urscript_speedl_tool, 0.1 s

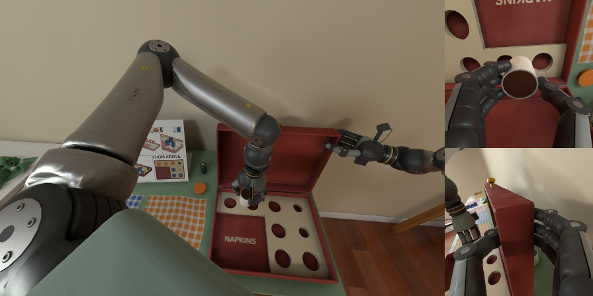R 371 387 405, -90 6 44, 44 15 88, 32, tips 0 -26 145, 23 24 146, 0 24 147, -23 24 147. L 93 547 288, -1 100 0, -98 -1 22, 47, tips 0 34 145, 23 -19 146, 0 -30 146, -23 -21 146. Base. Head 32 46. Camera 682, 0 72 70, 100 0 0

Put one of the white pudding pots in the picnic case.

speedl(in_tool([0.000, 0.000, 0.000, 0.00, 0.00, 0.00]), a=5) # right
rq_move(191) # right
set_thumb([0.000, 0.000, 0.000]) # right
set_index([0.000, 0.000, 0.000]) # right
set_middle([0.000, 0.000, 0.000]) # right
set_ring([0.000, 0.000, 0.000]) # right
speedl(in_tool([-0.046, -0.195, 0.006, 0.03, 0.00, -0.06]), a=5) # left
rq_move(190) # left
set_thumb([0.000, 0.000, 0.000]) # left
set_index([0.000, 0.000, 0.000]) # left
set_middle([0.000, 0.000, 0.000]) # left
set_ring([0.000, 0.000, 0.000]) # left
set_base([0.000, 0.000, 0.00])
set_head([0.00, 0.00])
